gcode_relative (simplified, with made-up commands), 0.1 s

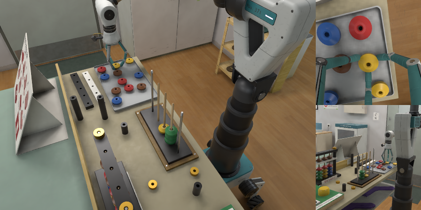R 374 -562 21, -1 0 -100, -67 -74 1, 39, tips 0 -26 199, 23 13 199, -22 13 199. Base. Camera 607 465 765, -30 -63 -71, -91 42 0

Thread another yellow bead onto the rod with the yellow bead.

G91 G1 X-0.1 Y1.5 Z6.4 A0.1 B-0.3 C0.0 S24.3
